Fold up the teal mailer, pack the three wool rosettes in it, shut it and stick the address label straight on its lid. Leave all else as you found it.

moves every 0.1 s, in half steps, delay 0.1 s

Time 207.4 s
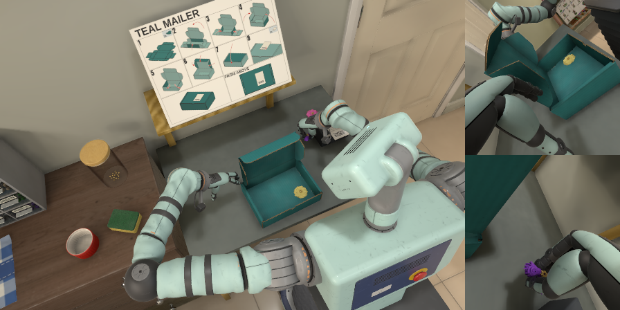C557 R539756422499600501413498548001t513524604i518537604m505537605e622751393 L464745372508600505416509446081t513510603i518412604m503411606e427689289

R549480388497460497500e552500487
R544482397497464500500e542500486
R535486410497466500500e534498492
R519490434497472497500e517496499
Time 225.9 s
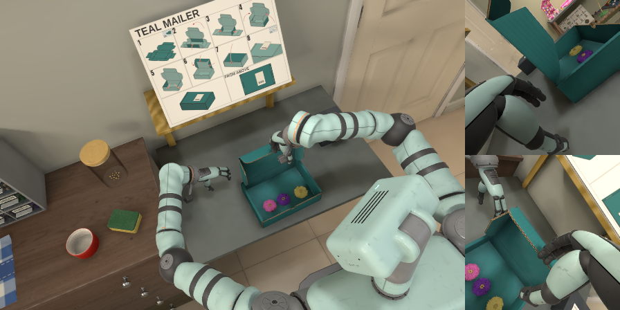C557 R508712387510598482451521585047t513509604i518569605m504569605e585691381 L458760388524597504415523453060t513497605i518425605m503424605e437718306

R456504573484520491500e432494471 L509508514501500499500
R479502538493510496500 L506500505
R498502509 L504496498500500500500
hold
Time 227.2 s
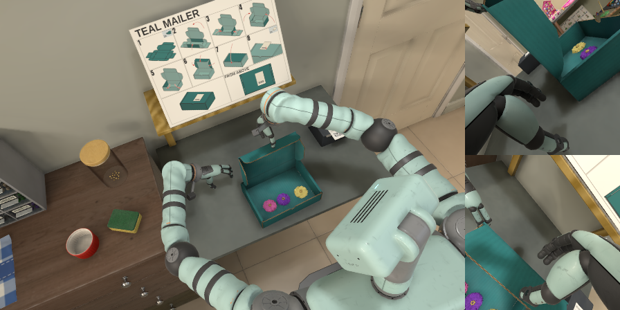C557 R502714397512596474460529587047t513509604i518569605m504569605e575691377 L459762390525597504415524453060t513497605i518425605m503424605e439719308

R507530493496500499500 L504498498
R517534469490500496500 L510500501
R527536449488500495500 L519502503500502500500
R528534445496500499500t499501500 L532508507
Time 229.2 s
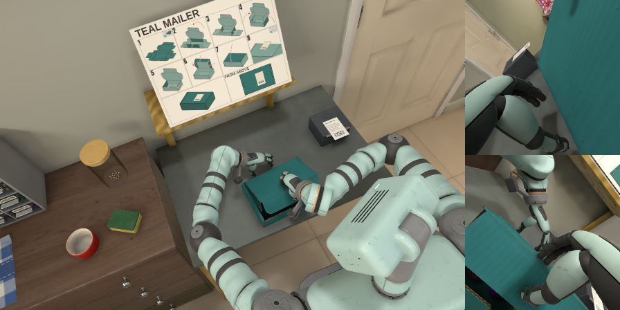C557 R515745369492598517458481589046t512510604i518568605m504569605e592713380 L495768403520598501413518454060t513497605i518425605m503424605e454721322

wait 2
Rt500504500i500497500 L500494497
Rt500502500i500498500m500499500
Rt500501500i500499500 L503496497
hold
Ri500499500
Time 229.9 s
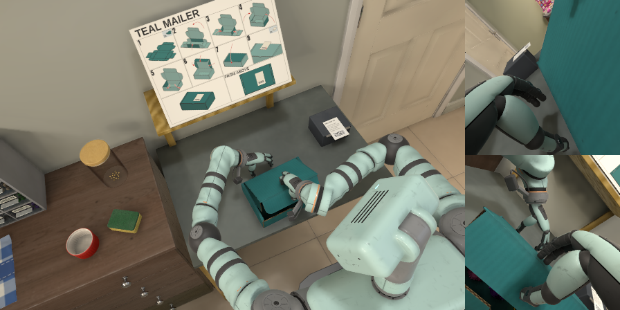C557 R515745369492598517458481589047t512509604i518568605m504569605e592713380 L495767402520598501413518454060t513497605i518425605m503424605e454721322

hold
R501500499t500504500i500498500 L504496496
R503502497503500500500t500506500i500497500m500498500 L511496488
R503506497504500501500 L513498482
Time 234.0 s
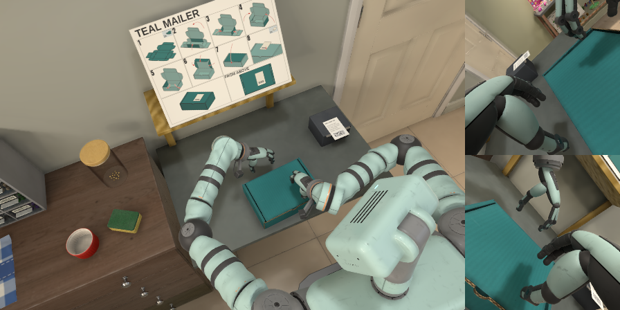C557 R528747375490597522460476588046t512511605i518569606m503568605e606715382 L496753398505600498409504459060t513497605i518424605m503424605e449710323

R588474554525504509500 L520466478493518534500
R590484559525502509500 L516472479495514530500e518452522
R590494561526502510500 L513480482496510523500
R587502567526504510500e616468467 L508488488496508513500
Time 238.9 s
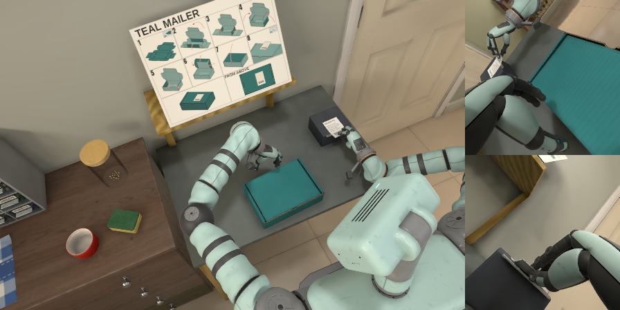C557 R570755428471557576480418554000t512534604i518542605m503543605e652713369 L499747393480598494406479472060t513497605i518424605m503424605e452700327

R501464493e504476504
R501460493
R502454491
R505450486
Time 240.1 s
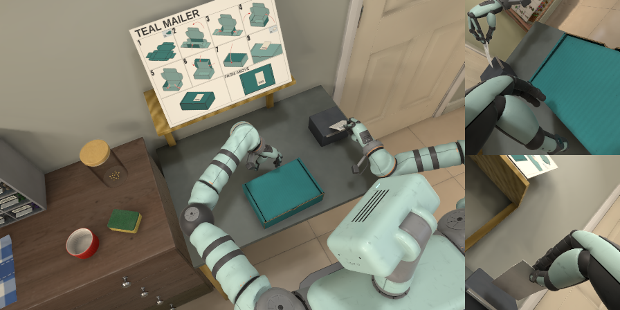C557 R569740423470558576480418554000t512533604i516541605m503543605e654706369 L499747393480598494406479472057t513496605i518426605m503426605e452700327

R427490438495502506500e445550526 Lt500489500i500512500m500512500
R417492428492502506500e429566525 L501498496t500490500i500512500m500512500
R411494426493504505500e415576523 L501498496t500491500i500505500m500505500
R414494428495502506500e407576514 Lt499497500i500504500m500504500
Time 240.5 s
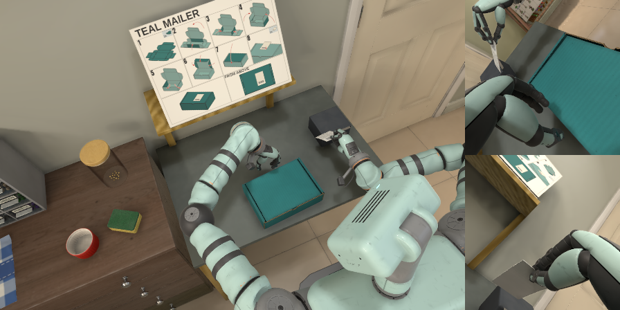C557 R552739409469560574484420558000t512533604i516541605m503543605e640720374 L499747393480598494406479472030t513483605i518441605m503441605e452700327

R418496430495502506500e407576502 L501496496t499496500
R419500428495502506500e399578490 Lt500494498i500506499m500504499
R414504426493502507500e390576479 L501496496t500497500i500501500m500501500
R415508427492502506500e391568469 L501498496500498500500
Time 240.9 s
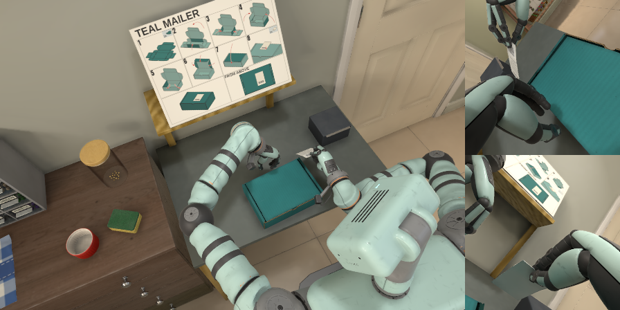C557 R534740393468562572489423562000t512533604i516541605m503543605e617737372 L499747393480598494406479472020t513477604i518445605m503444605e452700327

R421506432493502505500e400552462
R440504447496502504500e424534467 Lt500501500
R463502464
R483502483499500501500
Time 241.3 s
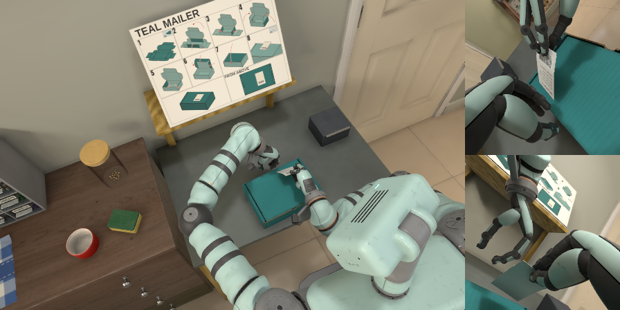C557 R518741380468564570493425566000t512533604i516541605m503543605e600747364 L499747393480598494407479471021t513478605i518444605m503444605e452700327

R497498495
hold
hold
hold
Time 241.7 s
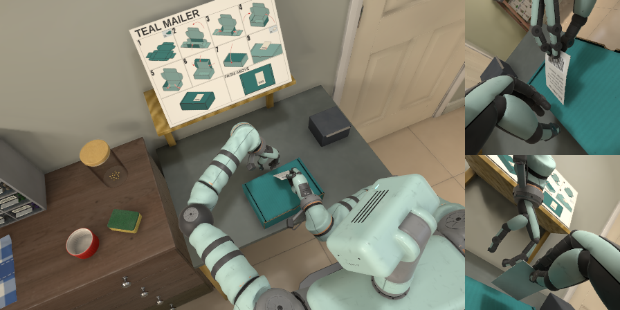C557 R517742379468564569494425566000t512533604i516541605m503543605e599747363 L499747393480598494407479471022t513478605i518444605m503444605e452700327

hold
R503498500
R504498501 L504496498
hold
hold
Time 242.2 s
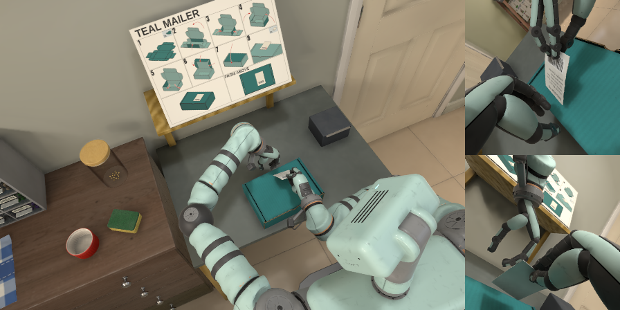C557 R517742379468564569493425566000t512533604i516541605m503543605e599747364 L500747393480598494407479471022t513478605i518444605m503444605e452699327

hold
R500500497504494496500 L500498497
R501506496505490491500i500491496m500498499
R501510496504490490500
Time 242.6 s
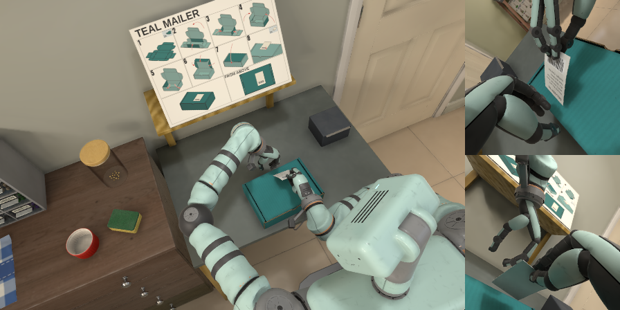C557 R517743379467564569488424564000t512533604i516541605m503543605e601745365 L500747393480598494407479471022t513478605i518444605m503444605e452700327

R503514497504490490500
R504518493 L503498497
R506520490 L507500495501498499500
R506524484e504506496 L515504492504494493500
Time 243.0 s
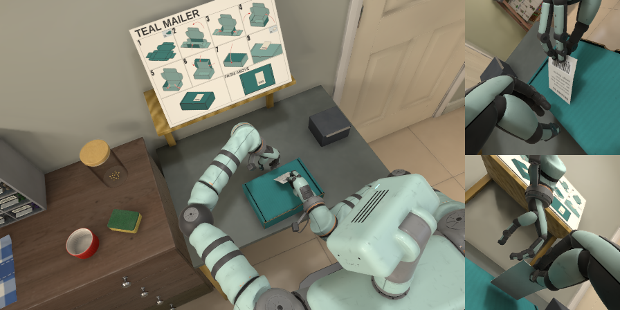C557 R518747378467564569482424562000t512533604i517541605m503544605e603745366 L500747392481598494407480470022t513478605i518444605m503444605e452700326

R508524483 L523508489505492488500
R506524484 L529514483506488487500
R506522487 L533518481506486484500
R506520487 L534522482508486483500
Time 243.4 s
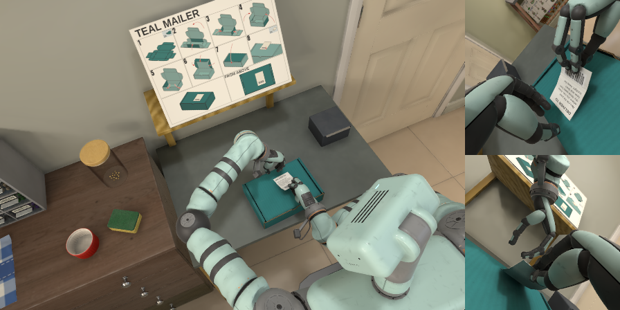C557 R519753375467564569482424562000t512533604i517541605m503544605e604747364 L507751390491600497408491461022t513478605i518444605m503444605e449705323

R506516490 L533524484506486484500
R505508494501500499500 L526522486505488488500
R503502497 L519520488505492491500
L514522491503494494500
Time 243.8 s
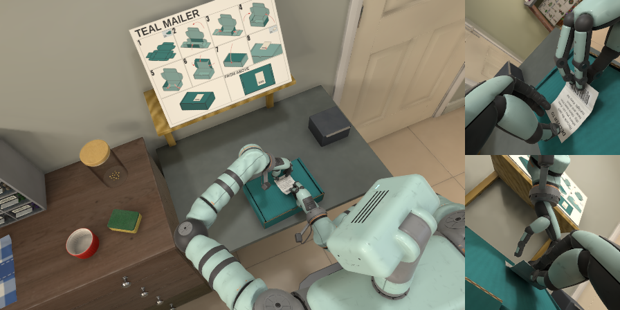C557 R520756373467564569482424562000t512533604i517541605m503544605e605748363 L513756387501600501412501453022t513478605i518444605m503444605e447711320

L508524494501494496500
L505518494
L504514496501498499500
L503512497500498500500
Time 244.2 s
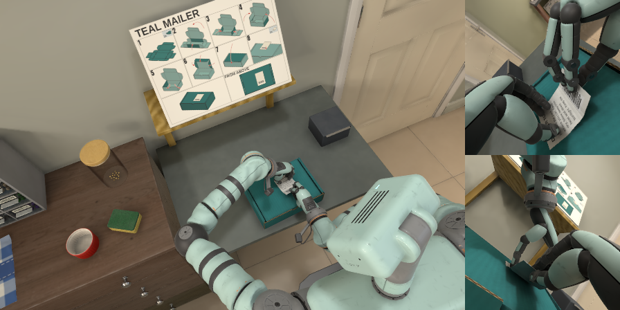C557 R520756373467564569482424562000t512533604i517541605m503544605e605748363 L514760386503600502413504450022t511479604i518444605m503444605e446713319

Lt502499500
L501510499
hold
Rt501507497i500493497m501498499 Lt503499501
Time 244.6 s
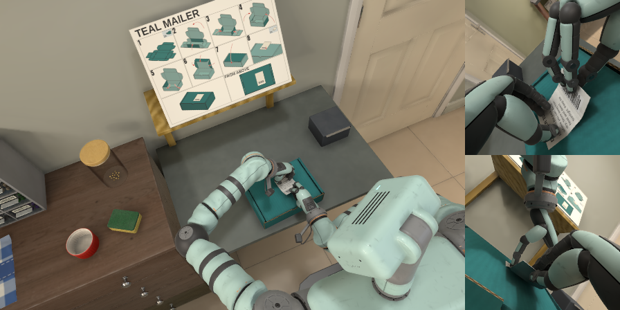C557 R520756373467564569482424562000t512533604i517541605m503544605e605748363 L514760386502600502414503450022t511478604i518444605m503444605e446713319

R500496500t500502499i500497499m500499500
Rt500499500i500501500m500501500 Lt504499501
R500494503t500499500i500501500m500502500
R500494503t500498500i500502500m500502500
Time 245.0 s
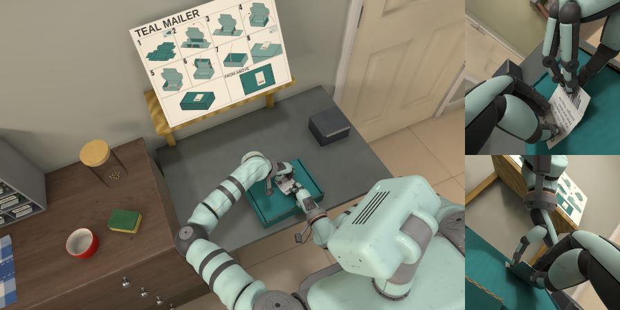C557 R520755373467564569482424562000t512532604i517542605m503545606e604748363 L514760386502600502413503450022t511478605i518444605m503444605e447713319

R500494503t500497500i500503500m500503500
R500494503t500494500i499508500m500507500 Lt504500500
R500494503t501487500i500513500m500511500 Lt505500500
Rt501485500i500513500m500511500
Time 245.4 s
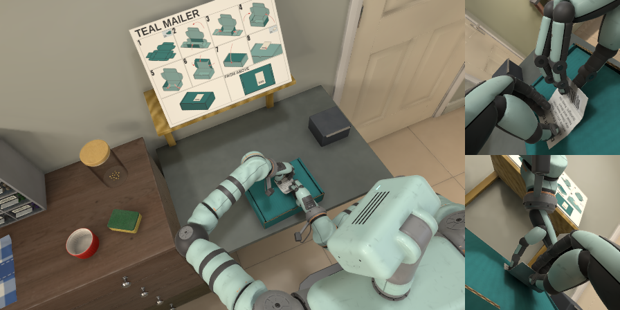C557 R519755374467564569482424562013t511526604i517550605m503552605e604748364 L514760386502600502413503450022t512478604i518444605m503444605e447713319

Rt502486500i501509500
hold
hold
Rt502498500
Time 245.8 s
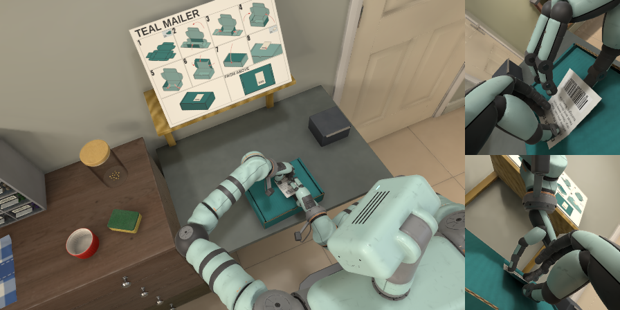C557 R519755374467564569482424562033t512513604i517558605m503559605e604748364 L514760386502600502413503450022t512478604i518444605m503444605e447713319

Rt502500500 Lt505499501
R503496494t502502500
R505496491t501503500 Lm500499500
R508498488t499506500 Lt505499500
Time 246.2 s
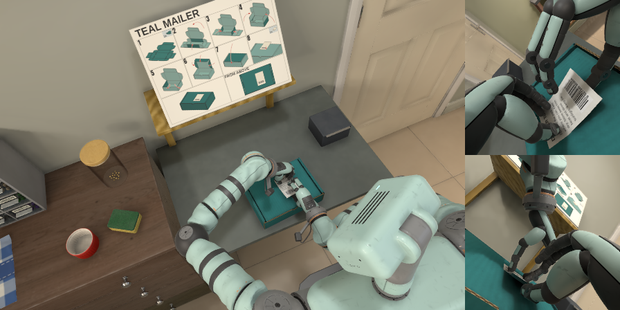C557 R520754373467564569482424562032t514514604i518558605m503559605e605748363 L514760386502600502413503450022t512478605i518444605m503443605e447713319

R508498485t499506500e500502497
R510498482e500504497
R513496479 L503510497
R515496486499496499500
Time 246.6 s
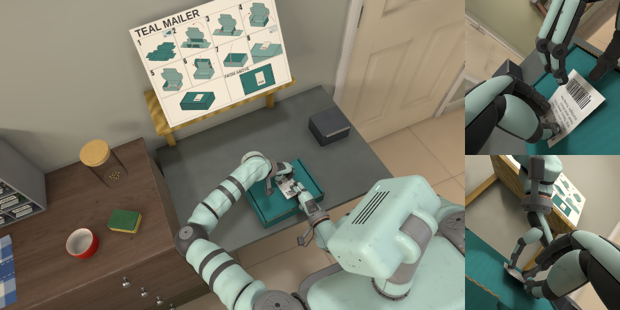C557 R522754369467564569482424562027t513519604i518558605m503559605e605750362 L514760386502600502413503450021t513477604i518444605m503443605e446713319

R517494499497490497500
R525488514495474490500
R535482523491456484500e577378585 L503506497t503501501
R546478530487442478500e597322589 L504496496
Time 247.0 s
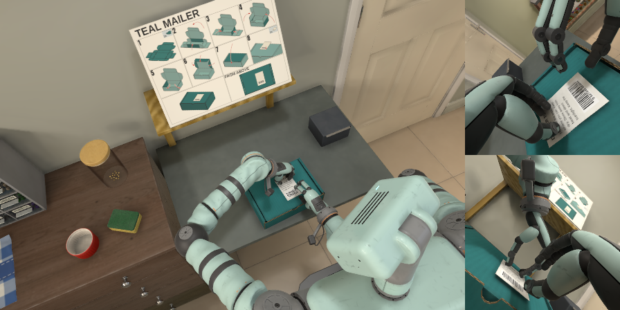C557 R527753371459569559464428559027t513520604i518558605m503559605e616736373 L514760386502600502413503450021t514477604i518444605m503443605e446713319

R550476534484436475500e610292560 L504486493
R549472533484434475500e614292519 L509484481t501501500
R547470528484434475500e602322481 L514486467t498500499
R542474524486442477500 L512498468t497500499
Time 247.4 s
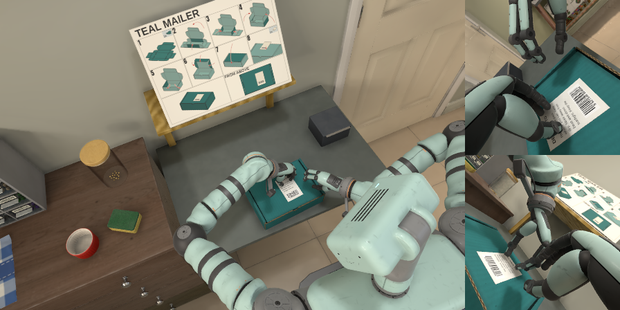C557 R537748378451583528427444539027t513520604i518559605m503559605e639694378 L516758382503600502413503450022t516478605i518444605m503443605e445712318

R534478522489454482500 L507506480
R519486514494472489500 L504514490t498500500
R507494507497488495500 L501516496
L500508497
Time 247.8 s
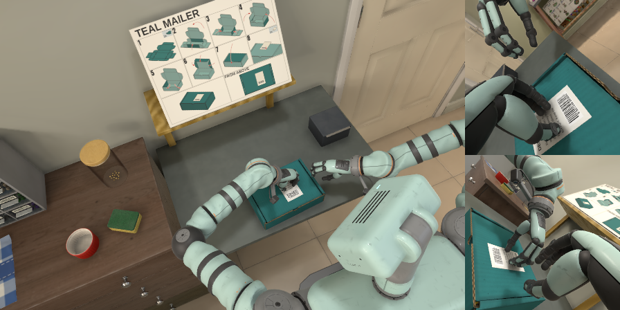C557 R542746381454588513415453523027t513520604i518559605m503559605e647683374 L517760380503600502413503450022t513478604i518444605m503443605e444713317

hold
L500494497
L503484494
L509482481
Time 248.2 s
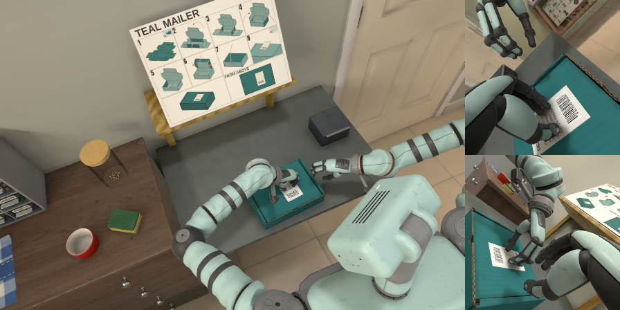C557 R542746381454588512415453523027t513520604i518559605m503559605e647683374 L517759379503600501413503450022t512478604i518444605m503443605e444712317

L514488469
L513498471
L509506478
L505514488
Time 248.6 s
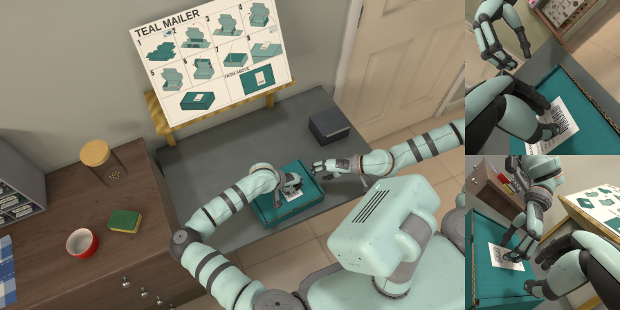C557 R542746381454588513415453523027t513520604i518559605m503559605e647683374 L520759374503600502413503450022t512478604i518444605m503443605e443712315

L503518494
hold
L498506496
L500506497
